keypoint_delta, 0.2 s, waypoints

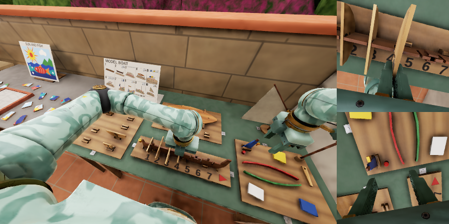R 396 402 207, 0 100 0, -28 0 -96, 55. L 47 466 196, -1 100 0, 96 1 -28, 4. Base. Head 17 47. Camera 571, 0 73 68, 100 0 0

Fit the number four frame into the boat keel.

R500500500 L498505500498500501507501498 B500500500
